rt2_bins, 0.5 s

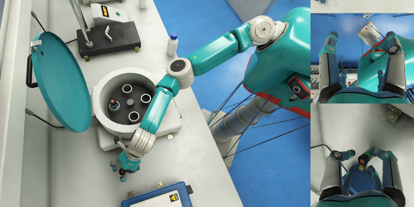R 679 -486 81, 51 -15 -85, -36 85 -37, 47, tips 0 -30 124, 30 0 123, 0 30 123, -30 0 123. L 290 -30 521, 0 0 -100, 0 -100 0, 126, tips 0 73 123, 73 0 123, 0 -73 123, -73 0 123. Camera 666 -378 791, -40 -18 -90, -49 87 4

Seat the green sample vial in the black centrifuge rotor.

0 129 128 114 128 128 128 159 128 128 128 128 128 128 128 128 128 128 128 128 128 128 128 128 128 128 0 128 128 128 128 128 128 128 128 128 128 128 128
